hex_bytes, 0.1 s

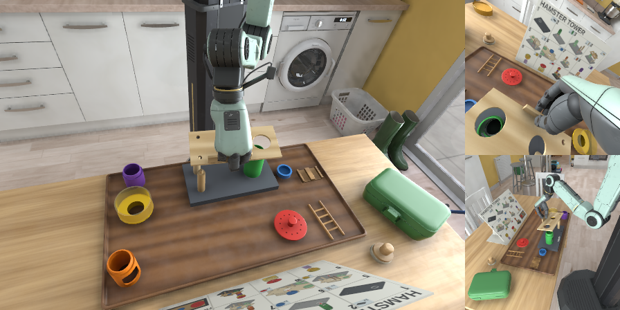R 50 474 441, 1 96 29, 14 29 -95, 3, tips 20 44 149, 31 65 150, 8 66 150, -13 52 67. Base. Camera 659, 6 73 68, 100 -9 0

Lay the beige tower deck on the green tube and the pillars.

8177F284D7E179F77FFFF800800800800800800800800800800800800800800800
